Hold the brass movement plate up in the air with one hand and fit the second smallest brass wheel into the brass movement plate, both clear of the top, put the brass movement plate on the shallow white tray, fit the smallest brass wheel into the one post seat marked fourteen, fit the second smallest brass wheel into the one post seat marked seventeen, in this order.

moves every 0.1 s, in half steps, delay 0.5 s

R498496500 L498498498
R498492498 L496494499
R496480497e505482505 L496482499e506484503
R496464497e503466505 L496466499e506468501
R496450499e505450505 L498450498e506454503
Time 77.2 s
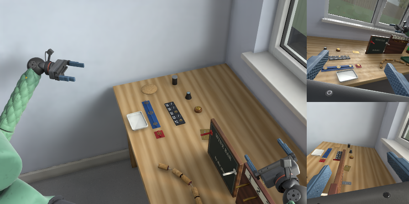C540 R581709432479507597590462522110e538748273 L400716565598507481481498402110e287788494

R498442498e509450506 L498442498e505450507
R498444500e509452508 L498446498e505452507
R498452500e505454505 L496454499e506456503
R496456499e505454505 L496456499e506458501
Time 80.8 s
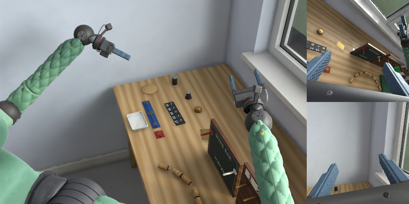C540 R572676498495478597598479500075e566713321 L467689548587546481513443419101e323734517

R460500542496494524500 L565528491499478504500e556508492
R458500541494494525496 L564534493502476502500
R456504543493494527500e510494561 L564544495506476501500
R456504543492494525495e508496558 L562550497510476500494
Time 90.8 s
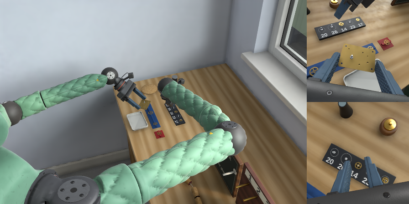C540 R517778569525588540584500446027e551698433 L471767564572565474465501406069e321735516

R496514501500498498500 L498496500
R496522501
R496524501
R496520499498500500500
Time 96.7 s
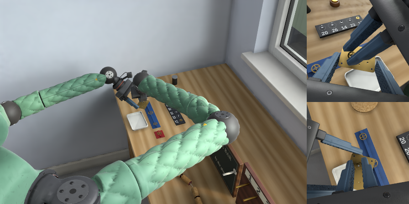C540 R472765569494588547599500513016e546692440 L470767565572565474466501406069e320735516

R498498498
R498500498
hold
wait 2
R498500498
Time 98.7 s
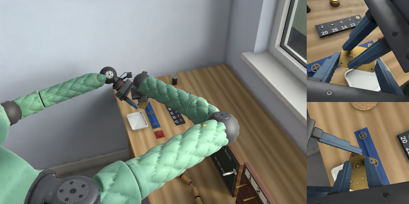C540 R472767569494588547599500513022e546693440 L470767565571565474465501406069e320735516

R535486449498520500503e521502471 L497498495500496500500
R548496456498530500500e519504473 L495502491500490500500
R552504469498534500500 L489512484500482500500
R555510477498538502500 L482518476500472500500
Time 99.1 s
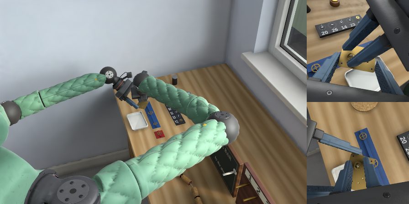C540 R472764569494588547599500513022e547691440 L470767565571565474465500406069e320735516

R553512485500536502500 L479522470500464500500
R555514487500538500500 L475526467500462500500
R553514487498538500500 L478528466500462500500
R553516487498538500500 L477530468500462500500
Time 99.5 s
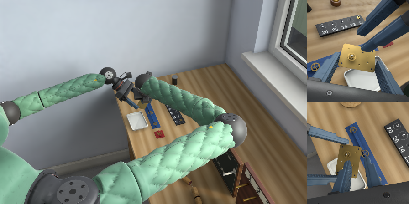C540 R481763560502588547600500496025e552690432 L469768564572565478470500405069e317736515

R553516489498536500500 L481528470500468500500
R554516491498536500500 L483524479500478500500
R554516493498536500500 L490516488500488498500
R550516491498536500500
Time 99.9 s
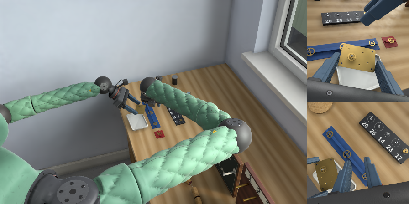C540 R492766557513589544595501470025e554692429 L465773558575566496494500400069e305739513

R551518489498538500500e492512509 L498500498500498500500
R551520489500536500500e489512514
R550524491500536500500
R550528491498536500500
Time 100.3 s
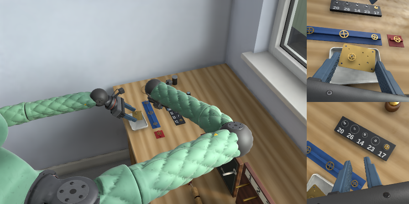C540 R504770555523590538584501446025e554694427 L462779553575566511514500401069e300743510

R540528491498530500500
R523524494498518500500
R511516496500508498500
R503506496500504498500
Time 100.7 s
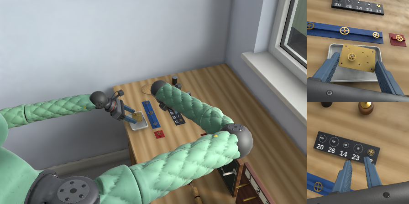C540 R515775553532590530568501426025e554696427 L462780553575566512516500401069e300743510

hold
hold
hold
hold
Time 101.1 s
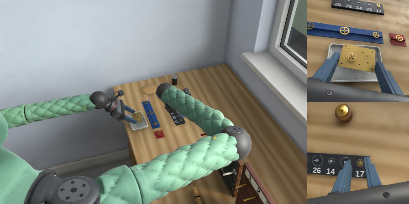C540 R522781552536590523553500415025e553699428 L462780553574566512516500401069e300743510

R498502500 L496504499500500498500
R498508502 L496510499
R498514502 L496518499500502498500
R498514500 L496520499
R498512498 L496518499
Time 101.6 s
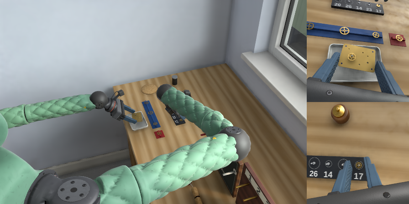C540 R522782552537590523552500415025e553699428 L462780553575566512516500401069e300743510

R498508500 L498512498
R498504500 L498504498
hold
hold
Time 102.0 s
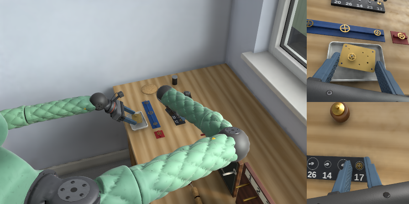C540 R522785552537590523552500415025e553701428 L462784553575565511515500401069e299744509

hold
R498496498500500500475 L498496500500500498510
hold
L498498498500500500500
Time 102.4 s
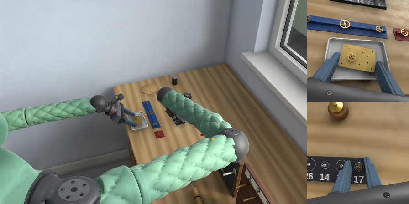C540 R522786553537590523552500415025e553702429 L461786553575565511515500401069e299745508

L498496498
hold
hold
hold
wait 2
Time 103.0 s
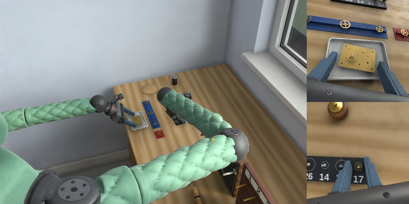C540 R523786552537590523552500415025e553702428 L461786553575565511515500401079e299745508

hold
R496486499 L498486498
R496476499 L494472497
R498468500 L477458494500500502500
R498468502 L453450490499500506508
R486470520 L425448487498500512500
R472478542e464498555 L406452481497500516516
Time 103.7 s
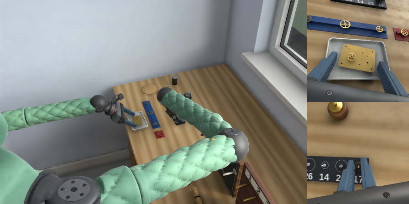C540 R522786552537590522552500415013e553701428 L461786553575565511515500401079e299745508

R461492560 L396460480497500520500
R458502564 L394466477496500522507
R470512545 L394468477496500524500e435446501
R481514525 L392468477496502524508
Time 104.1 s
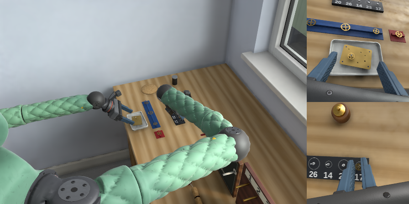C540 R522781553537590523552500415013e552699429 L455778552574567511515500401079e291740509

R495508507 L399468476496502522500
L412472478497500520500
L436480485497500516500
L461488491496500510500
